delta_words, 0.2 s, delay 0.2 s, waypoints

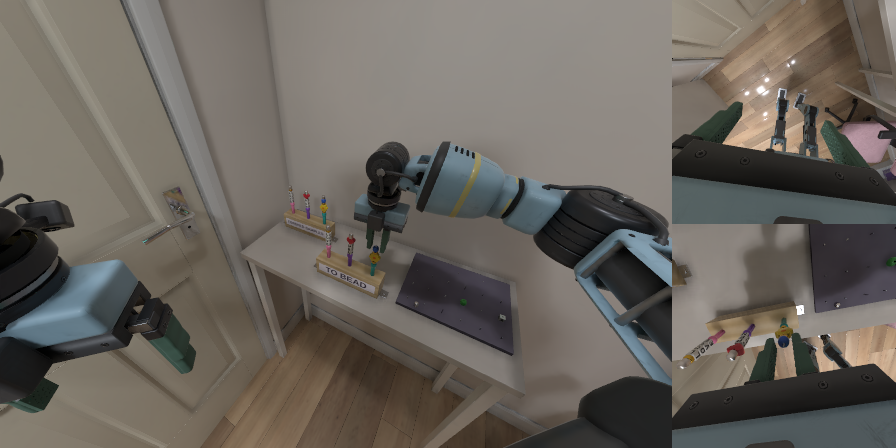R 100 371 414, 0 100 0, 88 0 -47, 23. L -211 242 86, 0 100 0, 97 0 26, 110. Base. Camera 1339, 0 60 80, 100 0 0

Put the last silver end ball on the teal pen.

R right 30 up 10 near 20 L right 0 B500500500
